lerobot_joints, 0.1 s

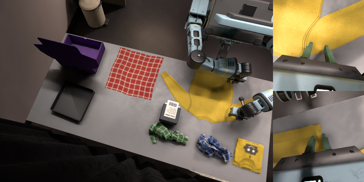R joints 128 -7 -94 94 -86 85 -80, 379 125 814, 0 0 -100, -2 100 0, 24. L joints 129 28 -99 74 96 -85 47, 623 179 814, 0 -1 -100, -1 100 -1, 39. Torso joints 292. Base. Camera 1022 -335 2142, -28 -12 -95, -29 96 -4
{"right_j1.pos": 128.2, "right_j2.pos": -7.0, "right_j3.pos": -94.3, "right_j4.pos": 94.4, "right_j5.pos": -86.4, "right_j6.pos": 84.9, "right_j7.pos": -80.0, "right_grip.pos": 22, "left_j1.pos": 128.7, "left_j2.pos": 27.7, "left_j3.pos": -98.6, "left_j4.pos": 74.4, "left_j5.pos": 96.1, "left_j6.pos": -84.8, "left_j7.pos": 46.9, "left_grip.pos": 35, "t1.pos": 292.2, "forward.pos": 0.0, "left.pos": 0.0, "turn_left.pos": 0.0}

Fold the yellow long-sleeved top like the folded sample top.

{"right_j1.pos": 128.0, "right_j2.pos": -6.7, "right_j3.pos": -94.5, "right_j4.pos": 94.8, "right_j5.pos": -86.7, "right_j6.pos": 84.6, "right_j7.pos": -79.9, "right_grip.pos": 17, "left_j1.pos": 128.4, "left_j2.pos": 27.3, "left_j3.pos": -98.6, "left_j4.pos": 74.2, "left_j5.pos": 95.8, "left_j6.pos": -84.5, "left_j7.pos": 47.1, "left_grip.pos": 26, "t1.pos": 292.0, "forward.pos": 0.0, "left.pos": 0.0, "turn_left.pos": 0.0}
